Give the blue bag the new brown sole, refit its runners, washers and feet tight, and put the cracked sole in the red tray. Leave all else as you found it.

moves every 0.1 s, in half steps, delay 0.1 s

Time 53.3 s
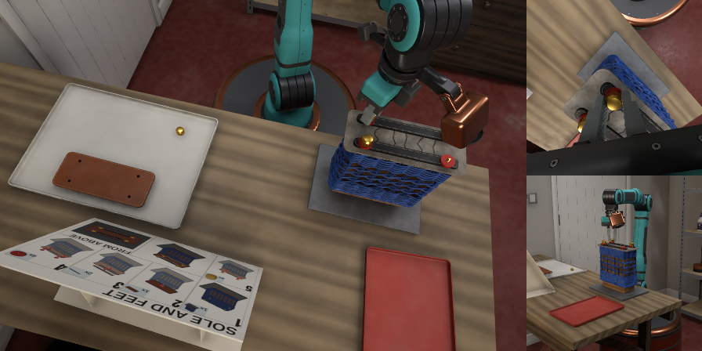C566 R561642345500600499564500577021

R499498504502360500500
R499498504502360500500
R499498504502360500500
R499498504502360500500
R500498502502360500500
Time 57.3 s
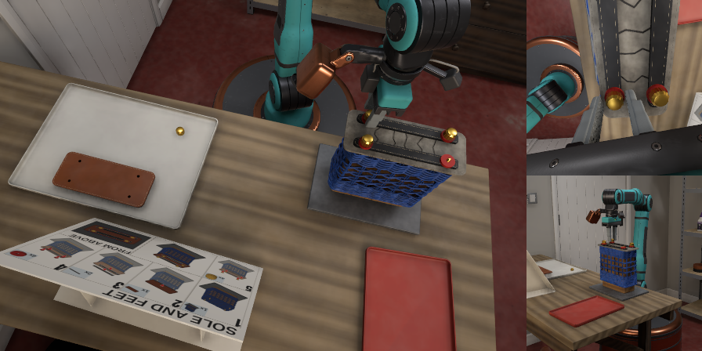C566 R561642345500600500492500400031

R500498502500640500500
R501498502500632500500
R501498502500592500500
R500498502502548500500
hold
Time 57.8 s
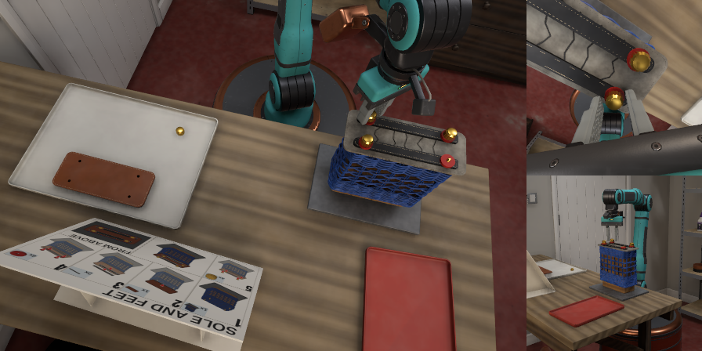C566 R561642345500600500412500453031

hold
hold
hold
R501498502500454500469
R501498502500406500500
R500498502500372500500
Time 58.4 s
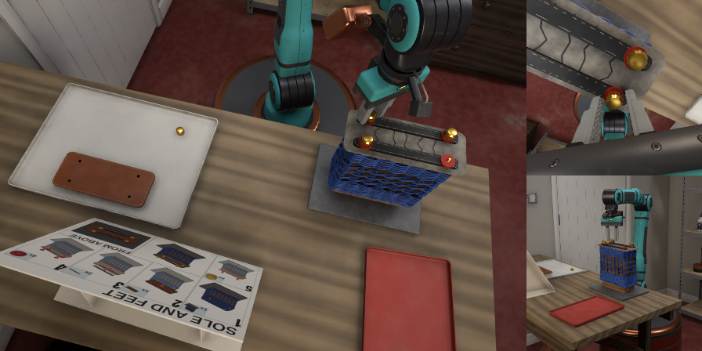C566 R561642345500600500413500451025

R500498502498362500500
R501498502500360500500
R501498502500360500500
R501498502500360500500
R501498502500360498500
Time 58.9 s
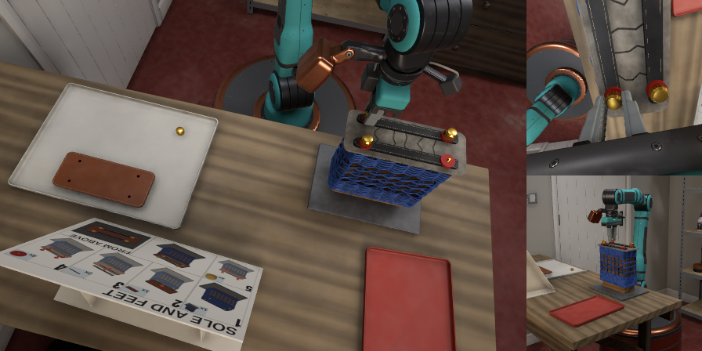C566 R561642345500600500483500402021

R501498502500360498500
R501498502500360498500
R501498504500360500500
R501498504500360500500
R501498504500360500500
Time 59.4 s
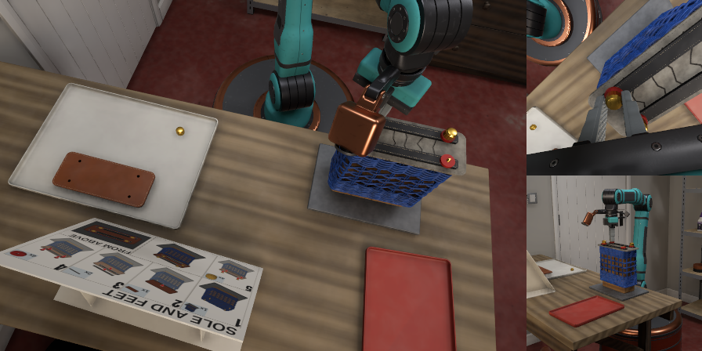C566 R561642344500600500583500444021

R501498504500360498500
R501498504500360498500
R499498504500360498500
R499498504500360498500
R499498504502360500500
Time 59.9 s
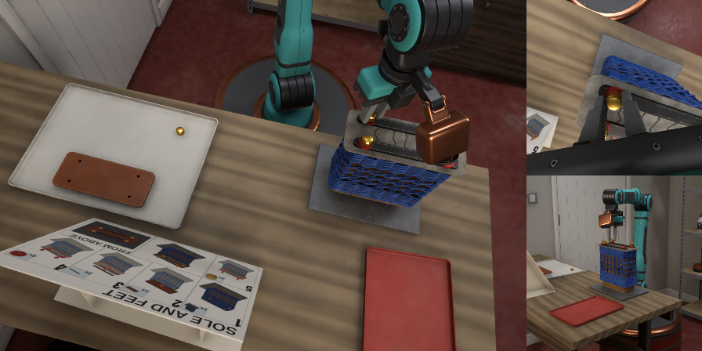C566 R561642344500600500590500544021

R499498504502360500500
R499498504502360500500
R499498504502360500500
R499498504502360500500
R497498503502360500500
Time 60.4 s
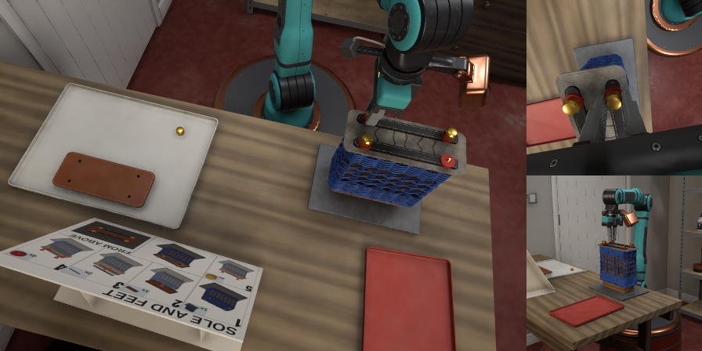C566 R561642345500600499517501599021

R497498503502360500500
R498498501502360500500
R498498501502360500500
R498498501500362500500
R498498501500368502500
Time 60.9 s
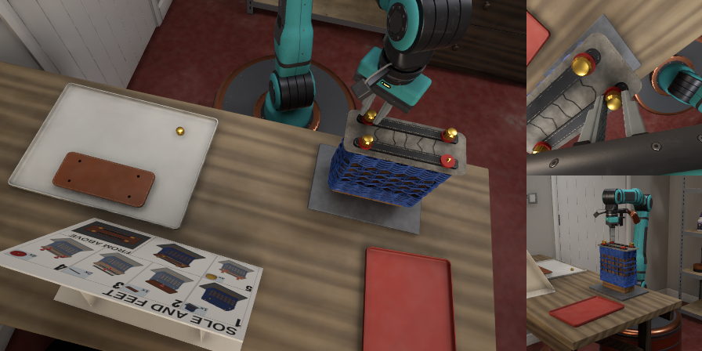C566 R561642345501600500423501564021

R500498502500408502500
R500498502500450502500
hold
hold
hold
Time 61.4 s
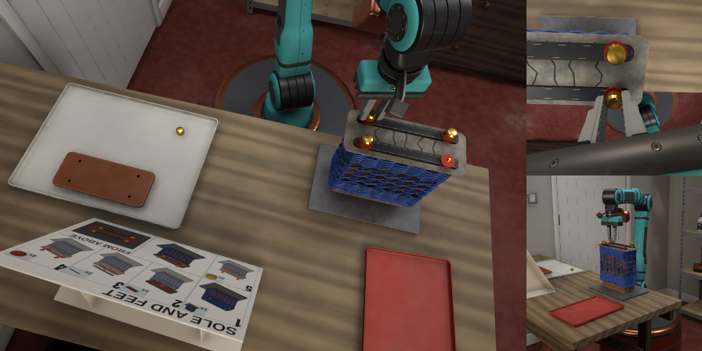C566 R561642345500600500400500497021

hold
R500498502500548502510
R500498502500594502500
R500498502500628502500
R500498502500638500500
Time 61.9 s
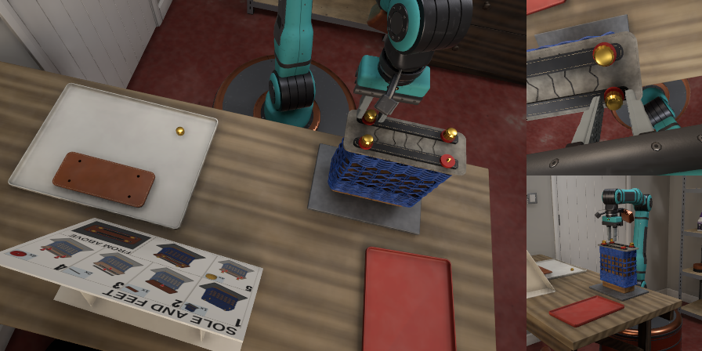C566 R561642345500600500404500529031

R500498502498640500500
R500498502498640500500
R500498502498640500500
R500498502500640500500
R500498502500640500500
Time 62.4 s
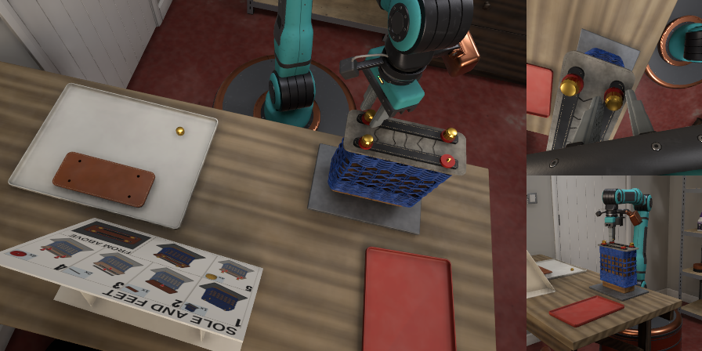C566 R561642345499600500477500597031

R500498502498640500500
R501498502498640500500
R501498502498640500500
R501498502498640500500
R500498502498640500500
